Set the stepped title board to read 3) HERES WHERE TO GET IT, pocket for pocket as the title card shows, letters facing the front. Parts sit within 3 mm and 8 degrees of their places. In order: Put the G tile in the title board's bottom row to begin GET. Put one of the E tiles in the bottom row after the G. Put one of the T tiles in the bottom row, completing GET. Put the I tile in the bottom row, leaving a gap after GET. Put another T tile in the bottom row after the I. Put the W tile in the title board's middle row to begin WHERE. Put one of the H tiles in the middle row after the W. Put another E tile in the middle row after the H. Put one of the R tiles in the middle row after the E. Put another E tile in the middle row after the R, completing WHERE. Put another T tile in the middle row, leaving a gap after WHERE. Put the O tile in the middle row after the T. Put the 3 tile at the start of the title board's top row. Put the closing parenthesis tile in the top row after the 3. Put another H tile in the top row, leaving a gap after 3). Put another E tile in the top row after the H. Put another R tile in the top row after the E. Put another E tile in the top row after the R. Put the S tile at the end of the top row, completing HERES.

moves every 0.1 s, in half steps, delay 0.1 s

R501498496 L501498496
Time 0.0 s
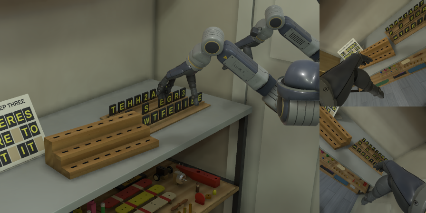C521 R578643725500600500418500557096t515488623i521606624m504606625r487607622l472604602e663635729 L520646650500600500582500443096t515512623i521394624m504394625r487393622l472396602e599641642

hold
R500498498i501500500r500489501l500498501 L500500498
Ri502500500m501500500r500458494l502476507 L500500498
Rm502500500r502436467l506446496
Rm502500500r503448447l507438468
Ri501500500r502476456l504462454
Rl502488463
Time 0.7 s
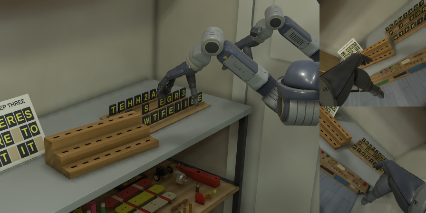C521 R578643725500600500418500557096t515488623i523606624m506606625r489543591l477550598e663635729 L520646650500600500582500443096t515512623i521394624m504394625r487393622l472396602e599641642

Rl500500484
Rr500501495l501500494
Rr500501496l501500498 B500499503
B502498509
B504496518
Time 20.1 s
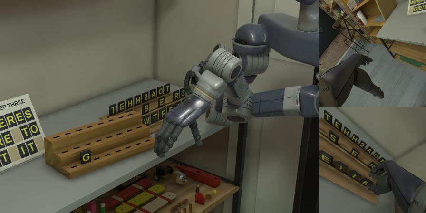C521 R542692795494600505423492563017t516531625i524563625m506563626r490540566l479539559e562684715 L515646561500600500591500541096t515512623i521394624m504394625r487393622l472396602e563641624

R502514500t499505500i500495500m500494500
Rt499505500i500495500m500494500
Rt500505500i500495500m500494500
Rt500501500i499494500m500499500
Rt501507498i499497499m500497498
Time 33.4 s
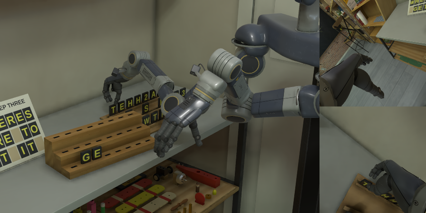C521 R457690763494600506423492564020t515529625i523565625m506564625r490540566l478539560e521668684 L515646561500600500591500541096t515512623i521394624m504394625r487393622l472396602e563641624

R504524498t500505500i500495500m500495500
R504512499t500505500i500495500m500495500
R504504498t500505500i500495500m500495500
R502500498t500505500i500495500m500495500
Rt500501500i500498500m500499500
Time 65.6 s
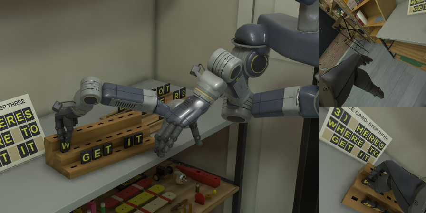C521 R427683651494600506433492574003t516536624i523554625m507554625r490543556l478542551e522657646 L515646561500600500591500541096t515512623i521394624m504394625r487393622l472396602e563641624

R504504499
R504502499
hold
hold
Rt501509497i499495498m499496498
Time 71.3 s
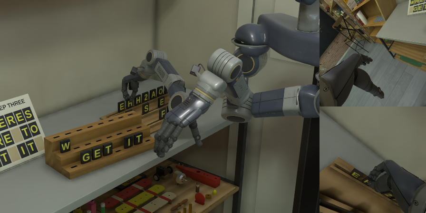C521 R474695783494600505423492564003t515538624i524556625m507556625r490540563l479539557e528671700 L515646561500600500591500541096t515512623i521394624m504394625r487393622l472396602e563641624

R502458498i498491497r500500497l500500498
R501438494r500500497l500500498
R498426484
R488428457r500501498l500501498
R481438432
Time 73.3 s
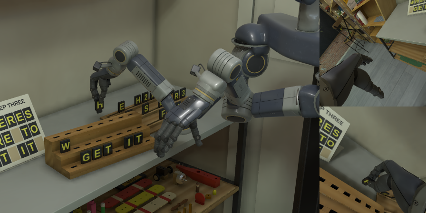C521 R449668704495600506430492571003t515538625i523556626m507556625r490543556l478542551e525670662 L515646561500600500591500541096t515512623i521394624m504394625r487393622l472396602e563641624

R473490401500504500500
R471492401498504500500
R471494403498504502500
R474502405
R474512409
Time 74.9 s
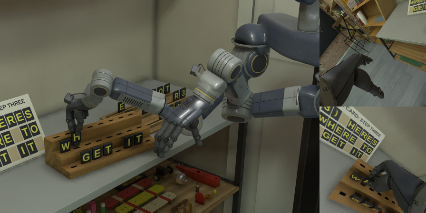C521 R435679659495600506433492574003t515538625i523556626m507556625r490543556l478542551e526664648 L515646561500600500591500541096t515512623i521394624m504394625r487393622l472396602e563641624

R504508498
R504508499
R504508499
R504508499
R502506500
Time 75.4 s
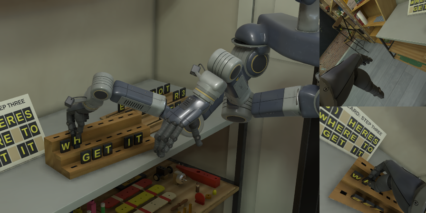C521 R435682659495600506433492574003t515538625i523556626m507556625r490543556l478542551e527665648 L515646561500600500591500541096t515512623i521394624m504394625r487393622l472396602e563641624

R502506500
R502508500
R504506499
R504502499
hold
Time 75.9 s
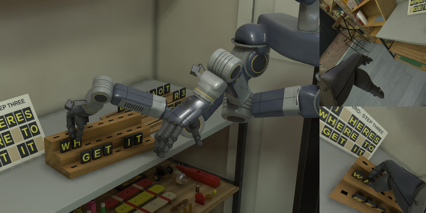C521 R435684659495600506433492574003t515538625i523556626m507556625r490543556l478542551e527666648 L515646561500600500591500541096t515512623i521394624m504394625r487393622l472396602e563641624

hold
R502500500t501512496i499494498m499495498
Rt500503499i500499499m500499499
Rt500499500i500501500m500501500
R502498500t500498500i500502500m500502500
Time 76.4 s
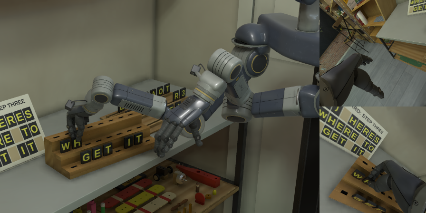C521 R435684659495600506433492574004t515537625i523557625m507557625r490543556l478542551e527666648 L515646561500600500591500541096t515512623i521394624m504394625r487393622l472396602e563641624

R502496500t500497500i500503500m500503500
R502492500t500495500i500505500m500505500r500500501l500500501
R504480499t500493500i500507500m500507500r500500503l500498504
R504468501i500505500r500499504l500499503
R508460517m499503500r500498507l501498505
R513458537l500500503e494494501
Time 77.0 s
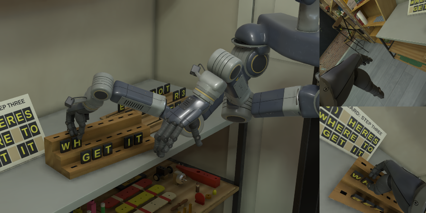C521 R435681659495600506433492574019t515530625i523564625m507564625r490542559l478541554e527665648 L515646561500600500591500541096t515512623i521394624m504394625r487393622l472396602e563641624

R520472564500498500500r500500503l500500503
R525486585500496500500r500500502l500500502
R529498597500496500500r500500502
R529502601500496500500
R529506601500496500500r500499501l501500501
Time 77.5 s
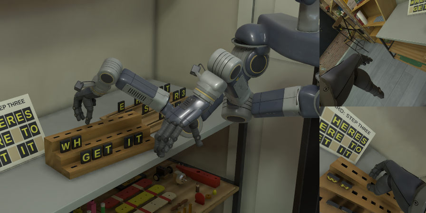C521 R440675678495600506432492573021t515528625i523565625m506565625r490541565l478540558e527669653 L515646561500600500591500541096t515512623i521394624m504394625r487393622l472396602e563641624

R529506599502496500500
R529506599502496500500l500499501
R531506599500496500500l500499501
R529504599500496502500
R529506599500496502500
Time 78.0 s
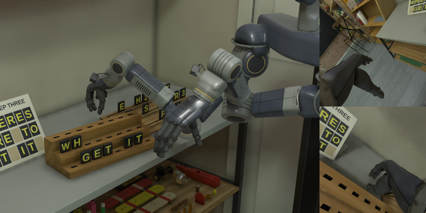C521 R448677706495600506429492570021t515528625i523565625m506565625r490540566l478539559e528674663 L515646561500600500591500541096t515512623i521394624m504394625r487393622l472396602e563641624

R531506599500496500500
R531506601500496500500
R529506599500494500500
R529506599
R529504599500496502500
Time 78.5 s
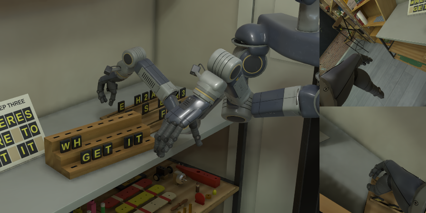C521 R455679734494600505425493566021t515528625i523565625m506565625r490540566l479539560e527675675 L515646561500600500591500541096t515512623i521394624m504394625r487393622l472396602e563641624

R529504599500496502500
R531508599
R530512595502498500500
R525516585
R521524570
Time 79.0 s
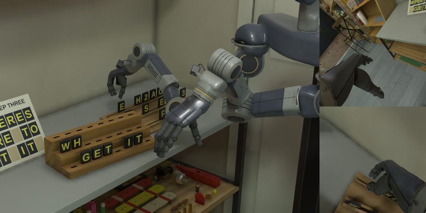C521 R463682762494600505423492564021t515528625i523565625m506565625r490540566l479539560e525671690 L515646561500600500591500541096t515512623i521394624m504394625r487393622l472396602e563641624

R516532544500500502500
R509534521
R505520505
hold
hold
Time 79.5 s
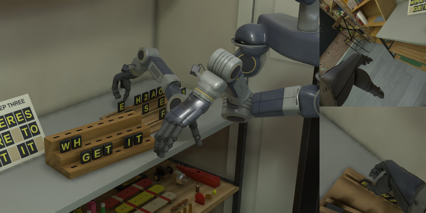C521 R466690773494600505423492564021t515528625i523565625m506565625r490540566l479539560e526671695 L515646561500600500591500541096t515512623i521394624m504394625r487393622l472396602e563641624

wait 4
R502498498
hold
R502498500
R502498500
R502506500t500506500i500495500m500495500
R502522500
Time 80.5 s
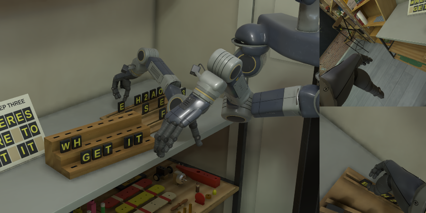C521 R466690773494600505423492564021t515528625i523565625m506565625r490540566l479539560e527672695 L515646561500600500591500541096t515512623i521394624m504394625r487393622l472396602e563641624

R504526499t500506500i500495500m500495500e503506492
R504516499t500506500i500494500m500495500
R502508498t500505500i500495500m500495500
Rt500505500i500494500m500495500
Rt500502499i500498499m500499499
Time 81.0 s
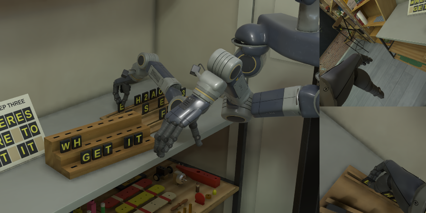C521 R466695773494600505423492564006t515536625i524557626m506558626r490540566l479539560e527673694 L515646561500600500591500541096t515512623i521394624m504394625r487393622l472396602e563641624

Rt501509497i499496498m500497498r500500499l500500499
Rt501516494i499494497m500495497r500500497l501500497
Rt502519493i498492497m499492497
Ri498491497m499492496r500500497l501501497
R504496499r500500497l501500497
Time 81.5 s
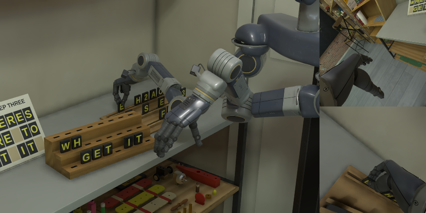C521 R466695773494600505423492564003t515538624i524556625m507557625r490540563l479539557e527673694 L515646561500600500591500541096t515512623i521394624m504394625r487393622l472396602e563641624

R504484499r500500497
R502466500r500500497l500500498
R498452488
R496446470r500501497l500500498
R491450445
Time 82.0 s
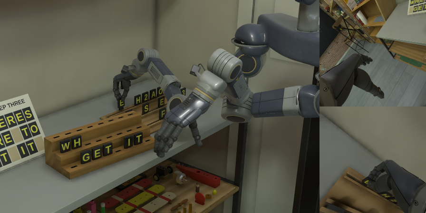C521 R465689772494600505423492564003t515538624i523556626m506556625r491540559l479540554e526671694 L515646561500600500591500541096t515512623i521394624m504394625r487393622l472396602e563641624

R486458419l500501498
R484466405
R481470402500502500500m500493497r499501499
R481474402500506500500
R483474399498506498500
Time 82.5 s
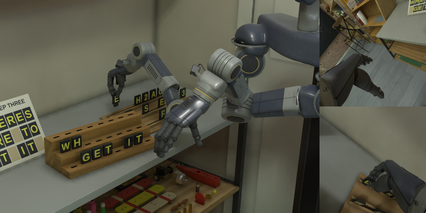C521 R461678751493600506424491564003t515538624i523556626m506556625r490541557l479540552e525673683 L515646561500600500591500541096t515512623i521394624m504394625r487393622l472396602e563641624

R483474399498504498500r500502499l500501499
R481474402500504500500
R481476402500506500500
R481474402500506500500
R481472400500504500500
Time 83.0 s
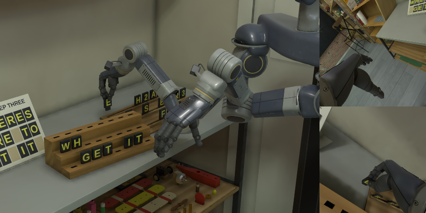C521 R455672723494600506427492568003t515538624i523556626m507556625r490543556l478542551e526674670 L515646561500600500591500541096t515512623i521394624m504394625r487393622l472396602e563641624

R481474400500504498500
R481474402498504498500
R483474401498504500500
R483476399500506500500
R481480400500506500500
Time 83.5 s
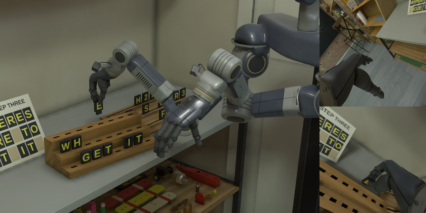C521 R449665696494600506431492572003t515538624i523556626m507556625r490543556l478542551e525669659 L515646561500600500591500541096t515512623i521394624m504394625r487393622l472396602e563641624

R481492402500504500500
R484512405
R486534423
R492554451
R499562476
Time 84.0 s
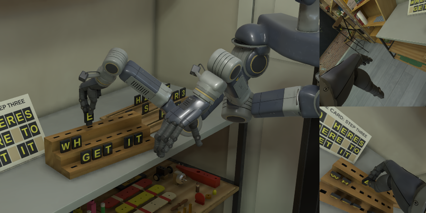C521 R444667670495600506433492574003t515538624i523556626m507556625r490543556l478542551e526666650 L515646561500600500591500541096t515512623i521394624m504394625r487393622l472396602e563641624

R501554492
R502536498
hold
hold
hold
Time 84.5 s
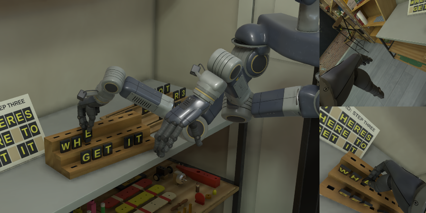C521 R443679667495600506433492574003t515538624i523556626m507556625r490543556l478542551e531671650 L515646561500600500591500541096t515512623i521394624m504394625r487393622l472396602e563641624

R502498500500502500500
hold
R504502499
R504508498500502500500
R502510498
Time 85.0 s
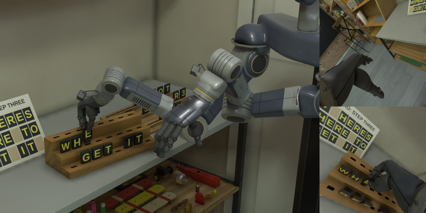C521 R443680667495600506434492575003t515538624i523556626m507556625r490543556l478542551e531671650 L515646561500600500591500541096t515512623i521394624m504394625r487393622l472396602e563641624

R502508500
R502506500
R504506499e505502493
R504508499
R504508499
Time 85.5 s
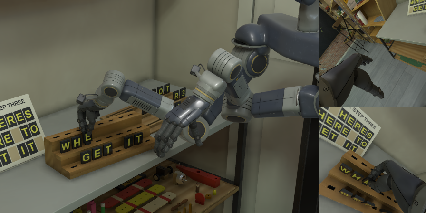C521 R443682666495600506434493575003t515538624i523556626m507556625r490543556l478542551e532672650 L515646561500600500591500541096t515512623i521394624m504394625r487393622l472396602e563641624

R502508500
R502508500
hold
hold
R502500498
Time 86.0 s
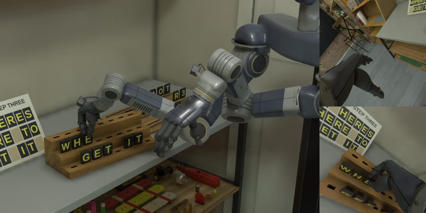C521 R443684666495600506434492575003t515538624i523556626m507556625r490543556l478542551e533673650 L515646561500600500591500541096t515512623i521394624m504394625r487393622l472396602e563641624

hold
Rt502512496i499494498m499495498
R502502500t501504499i500498499m500498499
Rt500499500i500501500m500501500
R502500500t500498500i500502500m500502500
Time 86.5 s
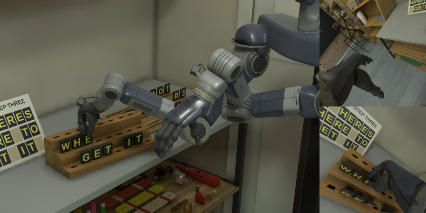C521 R443684666495600506434492575004t515537625i524556626m506557625r490543556l478542551e533673650 L515646561500600500591500541096t515512623i521394624m504394625r487393622l472396602e563641624

R502498500t500497500i500504500m500504500
R502496500t500496500i500505500m500505500
R502490500t500493500i500507500m500506500r500499502l500499501
R504480499m500505500r500498506l500498505
R504472503r500498505l500499504
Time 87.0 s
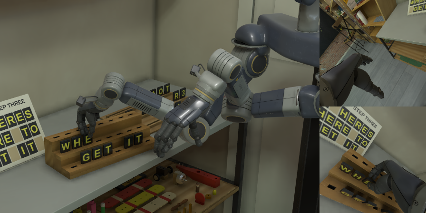C521 R443683666495600506434493575017t515531625i524563626m506563625r490542557l478541551e532672650 L515646561500600500591500541096t515512623i521394624m504394625r487393622l472396602e563641624

R510466517t500499500m500501500l501499506
R517466536500498502500r500498503
R526476561500496502500r500498503l501499504
R533488582500494500500r500499503l500500502
R538496590500494498500
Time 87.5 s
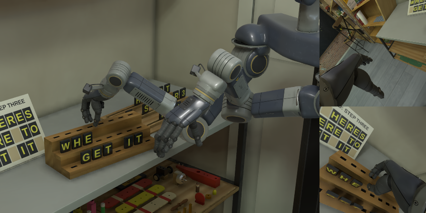C521 R447676677494600506433492573021t515529625i524565626m506565625r490539564l479539559e531673652 L515646561500600500591500541096t515512623i521394624m504394625r487393622l472396602e563641624

R538500592500496500500r500501501
R538502592500496500500r500501501
R538502592500494500500r500501501
R538500594500494500500
R538500594500494500500
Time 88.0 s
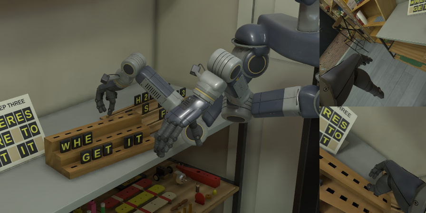C521 R457677703494600505429492570021t515529625i524565626m506565625r490540565l478539559e534678661 L515646561500600500591500541096t515512623i521394624m504394625r487393622l472396602e563641624

R538502592500494500500
R538502592
R538502592500496502500
R538504592500494502500
R538510590502494500500
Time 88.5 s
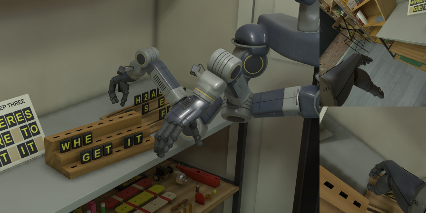C521 R467678729494600505425492566021t515529625i524565626m506565625r490540566l478539559e533680671 L515646561500600500591500541096t515512623i521394624m504394625r487393622l472396602e563641624

R535516584502496500500
R531530569
R523540550
R514542528
R507536511
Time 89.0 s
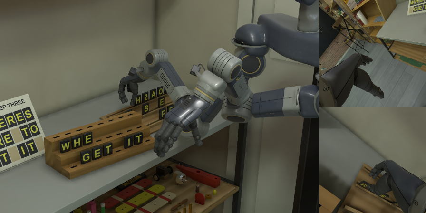C521 R475686748494600505424492564021t515529625i524565626m506565625r490540566l478539559e535681680 L515646561500600500591500541096t515512623i521394624m504394625r487393622l472396602e563641624

R504520501
hold
hold
hold
R502514498t500506500i500494500m500495500
R502526498
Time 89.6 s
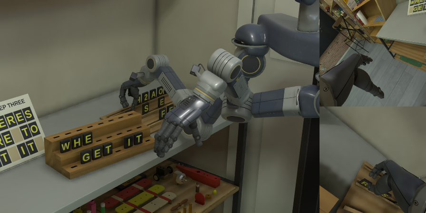C521 R475690749494600505424492564021t515529625i524565626m506565625r490540566l478539559e537683680 L515646561500600500591500541096t515512623i521394624m504394625r487393622l472396602e563641624

R502524498t500506500i500494500m500495500
R502512498t500506500i500494500m500495500
Rt500505500i500494500m500495500
R502500500t500505500i500494500m500495500
Rt501504499i499497499m500499500
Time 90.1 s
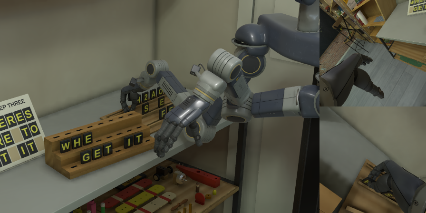C521 R475695749494600505424492564005t515536625i524557626m506558625r490540566l478539559e540685679 L515646561500600500591500541096t515512623i521394624m504394625r487393622l472396602e563641624

Rt501511496i499495498m500497498r500500499l500500499
Rt502518493i498493496m499494496r500500497l501500497
Rt502519492i498491496m499492496
R504496499i498490496r500500497
R504492499t502518493r500500497l501500498
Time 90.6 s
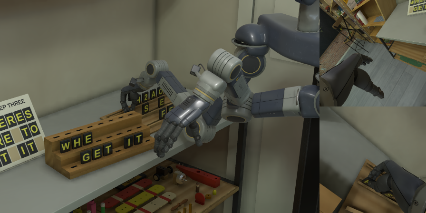C521 R475695749494600505424492564003t515538624i524556626m506557625r490540563l479539557e540685679 L515646561500600500591500541096t515512623i521394624m504394625r487393622l472396602e563641624

R502476500l500500498
R502460498m500491496r500500497l500500498
R501442496r500500497l500500498
R501428492
R495418474r500501498l500501498
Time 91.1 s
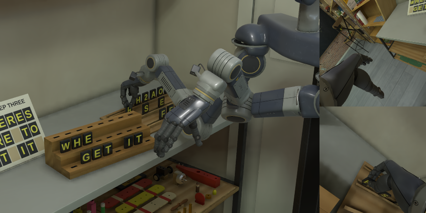C521 R475687748494600505424492564002t515538624i525555626m507557625r491540559l479539554e536682680 L515646561500600500591500541096t515512623i521394624m504394625r487393622l472396602e563641624

R488418455
R481434434500504500500e468472474
R477454418498506500500t503518494r499501499l500501499
R474472409498506500500
R474486405500506500500
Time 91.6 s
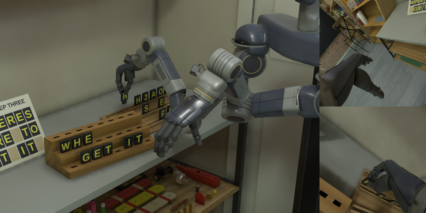C521 R470669734494600505425492566002t515538624i525555626m507557625r490541557l479541552e528675676 L515646561500600500591500541096t515512623i521394624m504394625r487393622l472396602e563641624

R474494405500506500500r500502499l500501499
R474496405500506500500
R473496403500506498500
R473496403500506498500
R473496403500504500500
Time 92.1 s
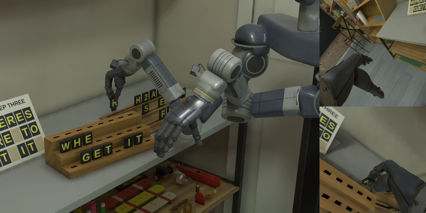C521 R462667708494600505430492571002t515538625i525555626m507557625r490543556l478542551e530676664 L515646561500600500591500541096t515512623i521394624m504394625r487393622l472396602e563641624

R474498405500504500500
R474504407498506500500
R476514410
R480530426500502500500
R485540445
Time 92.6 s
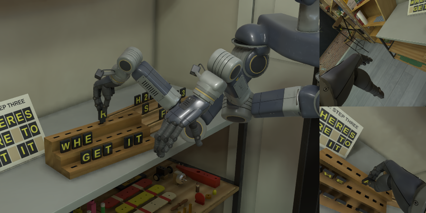C521 R454669682495600505433493574002t515538625i525555626m507557625r490543556l478542551e531673654 L515646561500600500591500541096t515512623i521394624m504394625r487393622l472396602e563641624

R494544471
R501540490
R502522498
R502506500
hold
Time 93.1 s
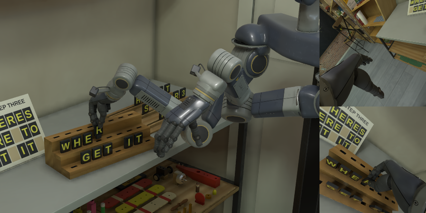C521 R452679674495600506433493574002t515538625i525555626m507557625r490543556l478542551e535676653 L515646561500600500591500541096t515512623i521394624m504394625r487393622l472396602e563641624

hold
hold
R504500499500506502500
R504502499500510502500
R504504499500510500500
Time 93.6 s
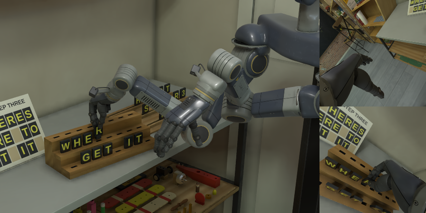C521 R452679674494600505435492576002t515538625i525555626m507557625r490543556l478542551e535676653 L515646561500600500591500541096t515512623i521394624m504394625r487393622l472396602e563641624

R504504499500508500500t504518493m498491496
R504506499500504500500
R502506500
R502506500
R502508500
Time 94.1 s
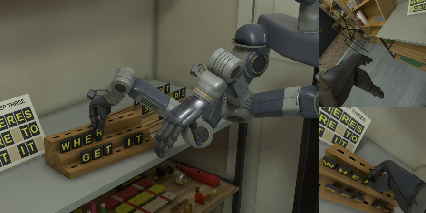C521 R452681674495600506439492579002t515538625i525555626m506556625r490543556l478542551e536677653 L515646561500600500591500541096t515512623i521394624m504394625r487393622l472396602e563641624

R502508500
R504508499
R504508499
R502506500
R502504500
